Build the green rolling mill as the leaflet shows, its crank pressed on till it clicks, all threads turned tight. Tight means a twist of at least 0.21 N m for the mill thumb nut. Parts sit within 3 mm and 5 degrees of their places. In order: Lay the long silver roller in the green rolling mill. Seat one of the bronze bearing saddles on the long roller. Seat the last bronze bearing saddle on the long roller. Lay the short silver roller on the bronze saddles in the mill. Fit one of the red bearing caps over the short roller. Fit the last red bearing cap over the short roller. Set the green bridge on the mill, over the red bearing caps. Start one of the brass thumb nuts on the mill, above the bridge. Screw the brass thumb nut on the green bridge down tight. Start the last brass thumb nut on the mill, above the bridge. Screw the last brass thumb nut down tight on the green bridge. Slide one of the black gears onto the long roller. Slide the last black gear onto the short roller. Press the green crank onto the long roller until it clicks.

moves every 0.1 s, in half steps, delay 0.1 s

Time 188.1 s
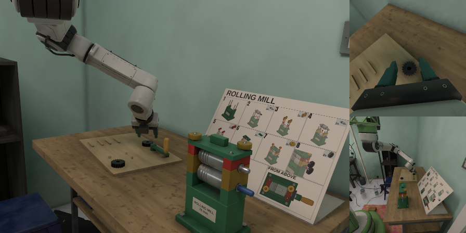C513 R480583530505571570600500494057e412490483

R500496500500474500500
R498498498500468500500
R499502496500472500500
R498504498500480500500
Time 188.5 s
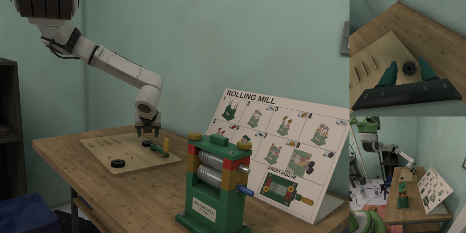C513 R480582530493571570600499510057e415493484

R500504498500490500500
R500500500
hold
hold
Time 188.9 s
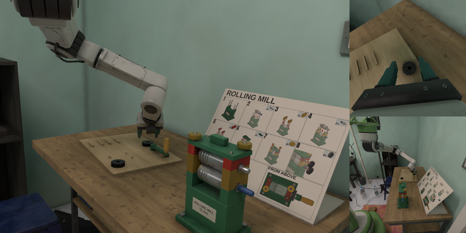C513 R479583530487571569598499519057e418495484

hold
R500506500
R500516502
R502526500
R502530500500500502460
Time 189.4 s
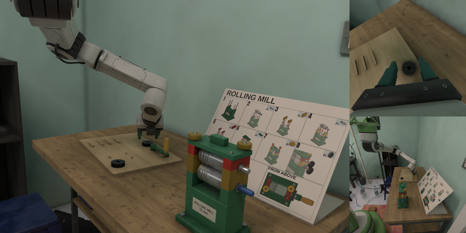C513 R480585530487571569598499519057e418496484

R500526498500500500460e512512498
R500518500500500500460
R500510500
hold
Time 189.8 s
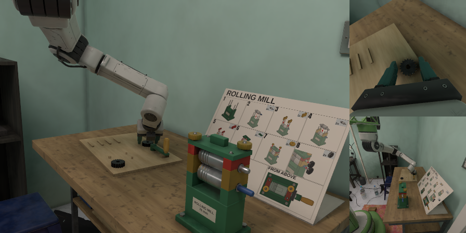C513 R480590530487571569598500519053e421499483

R500498500500500500460
R500498500500500500460
R500498500500500500490
R500498500500500500490
R500498500500500500490
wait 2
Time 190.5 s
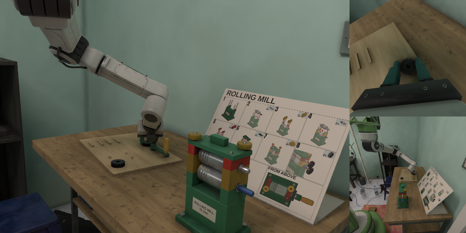C513 R480590530487571569598500519041e421499483

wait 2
R500484498
R500466498
R504444499
R511428496
